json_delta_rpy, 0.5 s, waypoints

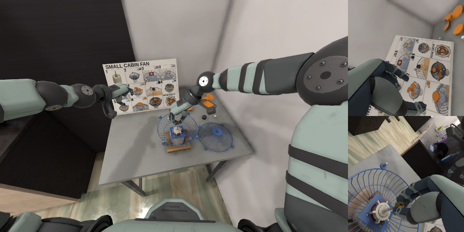R 446 -8 168, -2 0 -100, -15 99 0, 6, tips 13 30 105, 20 49 105, 6 49 105, -8 36 47. L 541 225 212, 41 1 -91, -79 50 -35, 31, tips 13 -9 104, 13 -69 105, 5 -37 62, -8 -34 56. Base. Camera 132 3 560, 66 1 -75, 2 -100 0

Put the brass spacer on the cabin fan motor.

{"right": {"position": {"x": 0.4, "y": 0.0, "z": -7.1}, "rotation": {"roll": -0.1, "pitch": -0.3, "yaw": 0.3}, "grip": 0.00, "thumb": {"thumb_x": 0.1, "thumb_y": 10.3, "thumb_z": -3.1}, "index": {"index_x": -0.9, "index_y": -4.4, "index_z": -1.6}, "middle": {"middle_x": -0.4, "middle_y": -5.5, "middle_z": -2.5}, "ring": {"ring_x": 0.0, "ring_y": 0.0, "ring_z": -0.1}}, "left": {"position": {"x": 0.2, "y": 0.1, "z": -0.1}, "thumb": {"thumb_x": -0.7, "thumb_y": 0.6, "thumb_z": 0.1}, "middle": {"middle_x": 0.0, "middle_y": -0.2, "middle_z": -0.2}, "ring": {"ring_x": 0.0, "ring_y": 0.0, "ring_z": 0.1}}}
